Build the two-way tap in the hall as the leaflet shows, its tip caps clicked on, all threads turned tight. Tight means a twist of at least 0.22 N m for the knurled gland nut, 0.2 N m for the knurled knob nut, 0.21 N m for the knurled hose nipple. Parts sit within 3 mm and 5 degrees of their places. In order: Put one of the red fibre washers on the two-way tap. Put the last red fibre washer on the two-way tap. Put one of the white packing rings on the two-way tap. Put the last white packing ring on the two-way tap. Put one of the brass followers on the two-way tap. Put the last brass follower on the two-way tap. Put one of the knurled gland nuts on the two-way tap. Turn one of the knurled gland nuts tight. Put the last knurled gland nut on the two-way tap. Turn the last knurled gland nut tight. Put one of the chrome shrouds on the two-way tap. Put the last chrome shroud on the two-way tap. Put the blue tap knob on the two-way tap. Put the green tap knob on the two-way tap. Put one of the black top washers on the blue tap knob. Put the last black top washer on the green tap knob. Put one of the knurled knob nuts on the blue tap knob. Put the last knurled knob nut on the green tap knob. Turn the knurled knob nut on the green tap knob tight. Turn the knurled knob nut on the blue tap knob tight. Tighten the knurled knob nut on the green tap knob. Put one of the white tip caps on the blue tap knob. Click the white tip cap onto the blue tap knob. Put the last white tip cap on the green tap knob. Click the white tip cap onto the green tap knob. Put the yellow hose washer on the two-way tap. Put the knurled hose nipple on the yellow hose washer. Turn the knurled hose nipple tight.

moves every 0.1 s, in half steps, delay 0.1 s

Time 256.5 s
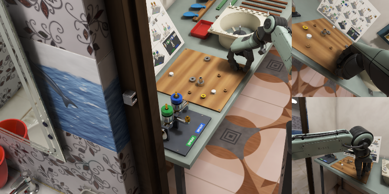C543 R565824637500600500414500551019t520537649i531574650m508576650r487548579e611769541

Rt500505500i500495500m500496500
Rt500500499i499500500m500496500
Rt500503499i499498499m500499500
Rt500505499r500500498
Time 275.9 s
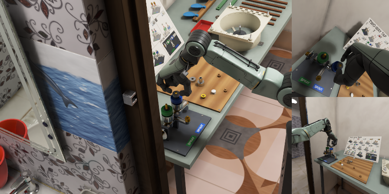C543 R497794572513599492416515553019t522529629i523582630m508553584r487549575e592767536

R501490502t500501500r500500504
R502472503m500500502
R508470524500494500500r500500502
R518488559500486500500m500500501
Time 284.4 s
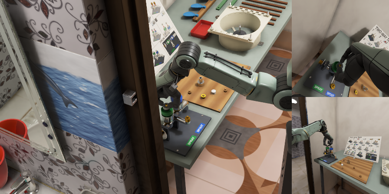C543 R488794557512599492416515553009t522535629i524574630m508553580r487550572e586766533

hold
hold
Rt500500503i500503507m500499505
Rt502487514i498518517m499501527r500500501
Rt499469520i500537519m498521555r500499504
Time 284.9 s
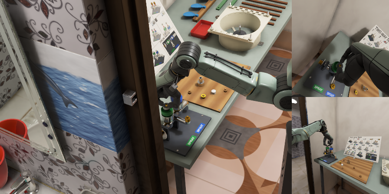C543 R488794557512599492416514553010t522535631i523576636m508552584r487550572e587766533

Rt497459514i507544510m499560560r500499506
Rt499468504i506528502m501569538r500499507
Rt499483498i506509499
Rt499493498i503504499m501522500r500500502
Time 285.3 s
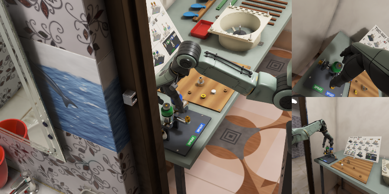C543 R488794557512599492416515553100t520494649i528621650m507603650r487548578e586766533

hold
hold
hold
R498498497501500502500t500506501i500498500m500498500
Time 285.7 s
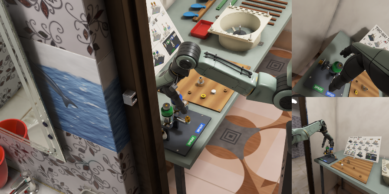C543 R488794557512599492416515553115t520487647i531625649m508625650r487548580e587766533

R495496496t500510501i500495501m500495500
R496496498502500503500t500512501i500493500m500491500
Rt500511500i500494499m500490500
R498498501502500503500t499510500i500494498m500489500
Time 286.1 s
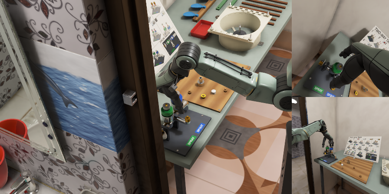C543 R487794557511599493416512553099t520499649i530616651m508618650r487548580e587766533

R497498502502502503500t499510500i500493499m500490500
R498498501502502503500t500510500i500492500m501490500
R498498501502500503500t500505500i500491500m501490500
R498498501502500503500t500503500i500490500m500490500
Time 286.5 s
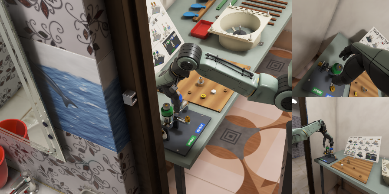C543 R487793557508600495416510554078t519510649i530608650m508606650r487548580e588766532

R498498501502500503500t500503500i500495500m500495500
R498498501502500503500i500495500m500496500
R498498501501500504500t500503500
R498498501501500504500t500507500i500496500m500495500r500500499
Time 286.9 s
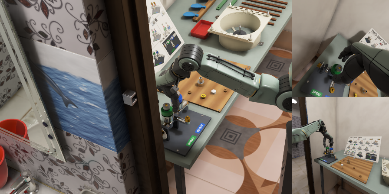C543 R486793558506600497416506554064t519514649i530598650m508596650r487548580e589766532

R498498501502500503500t500500499i500499500m500499500r499500500
R498498501502500503500t500503500i500498500m500499500r499500500
R497498502502500503500t500498500i501500500m500502500r500500501
R497498502502500503500r501500500
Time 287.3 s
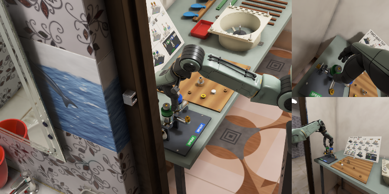C543 R485792558503600498416503554058t519518648i530595650m508594650r486548580e590767532

R498500501502500503500t500499500i500501500
R497500502
R495498504502502503500
R494498505
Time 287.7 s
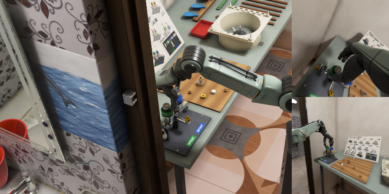C543 R484792559501600500416501554060t519517649i531596650m508596650r487548580e590767532

R492500503
hold
R498500501
hold
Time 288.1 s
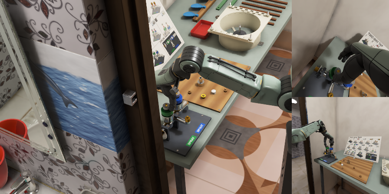C543 R483792559500600500416500555062t519515649i531596650m508596650r487548580e590767532

Rt501503500
R497500500
R477500492t501504500
R457500489
R449500508t502507500
R454500532t500509500
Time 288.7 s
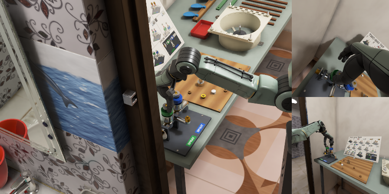C543 R479792558500600500416500555065t520511649i531596650m508596650r487548580e586766532

R487500550t498509500
R525500551t498502500
R548498522t499498500
R552498486t499497500
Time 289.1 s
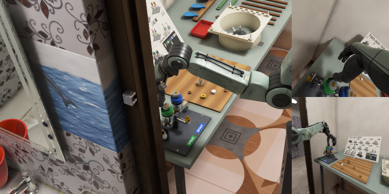C543 R477792567500600500416500555057t520520649i531596650m508596650r487548580e585765535

R534500462t500495500
R509502451
R478502457t505494500
R455500473t507499500
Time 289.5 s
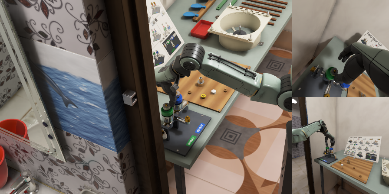C543 R483792560500600500416500554063t514514648i531596650m508596650r487548580e589766532

R447500502t507504500
R453500530t504507500
R487500550t500509500
R522500551t498506500
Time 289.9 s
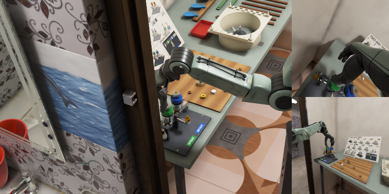C543 R474792562500600500416500555062t524514648i531596650m508596650r487548580e581764534

R547498523t495503500
R554498490t494499501
R537502463t496494501
R512504449t499491501
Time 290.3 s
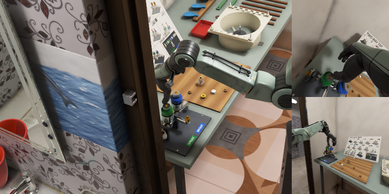C543 R481792566500600500416500555052t519525648i531596650m508596650r487548580e587766534

R480502455t504491501
R454500472t507496500
R444500502t508502500
R451500531t506507500
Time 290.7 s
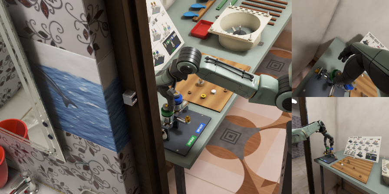C543 R480792558500600500416500554069t516508649i531596650m508596650r487548580e586766532

R487500550t501509500
R525500551t498507500
R548498524
R554500490t494499500
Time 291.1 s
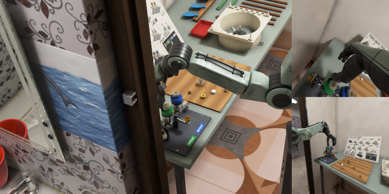C543 R477792567500600500416500555056t524521649i531596650m508596650r487548580e585765535

R537502463t496495500
R511502447t499491500
R478502454t503492501
R454500472t507496501
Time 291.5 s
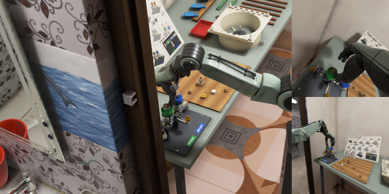C543 R484792561500600500416500555059t513517648i531596650m508596650r487548580e590767532

R447500502t508502501
R454500532t505507500
R487500550t501510500
R522498551t498508499
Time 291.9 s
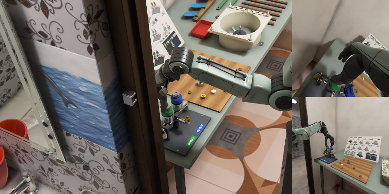C543 R474792560500600500416500555066t524511649i531596650m508596650r487548580e582764533

R548498524t494505499
R553500491t493500500
R537502463t494494501
R516504451t498490501
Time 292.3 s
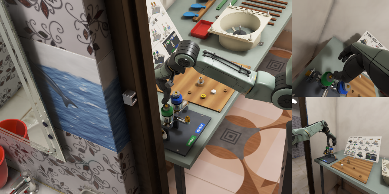C543 R481792566500600500416499555050t520526647i531596650m508596650r487548580e587766534

R503504463t503490501
R497502482t507494501
Rt506498501
Rt503501500
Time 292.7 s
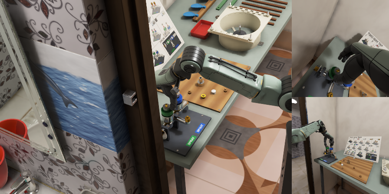C543 R483792559500600501416500555063t518514649i531596650m508596650r487548580e590767532

R497498500t501503500
R482498489
R470500480t500503500
R494500482t501505500
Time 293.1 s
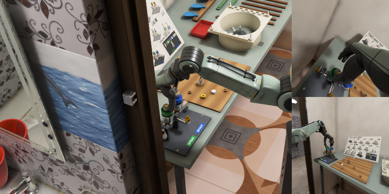C543 R481792557500600500416500555064t519513649i531596650m508596650r487548580e587766532

R527500493t500505500
R542500524t500501500
R535500551
R505500544
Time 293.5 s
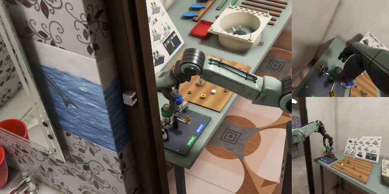C543 R486792560500600500416500555060t520517649i531596650m508596650r487548580e592767532

R475502521
R474502489
R485498463
R480498460
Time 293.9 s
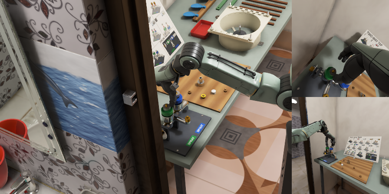C543 R483792562501600500416500555062t514514648i531596650m508596650r487548580e589766532

R473498467t507504500
R493500478t507506500
R523500491t504507500
R539500523t500501500
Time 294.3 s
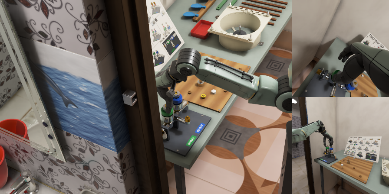C543 R481792556500600501416500555060t521517649i531596650m508596650r487548580e590767531

R535500551t498499500
R505500544
R477500519
R474502489
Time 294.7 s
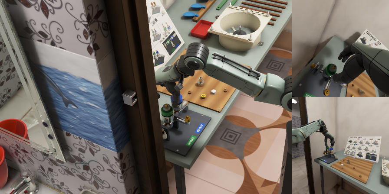C543 R486792563500600500416500555060t520517649i531596650m508596650r487548580e592767532

R484500465
R480498460
R473498467t506505500
R493500478t506507500
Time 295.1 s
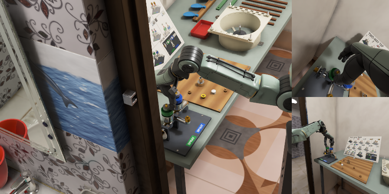C543 R481792558500600500416500554065t517511649i531596650m508596650r487548580e587766532

R524500492t503507500
R539500523t500501500
R537498550
R508498544t498498500
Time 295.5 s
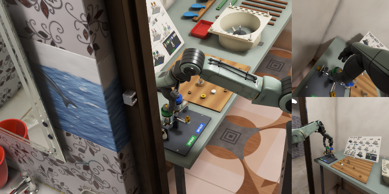C543 R485792558500600501416500555058t521518649i531596650m508596650r487548580e592767531

R477502519t499499500
R473502487
R484500465
R480498460
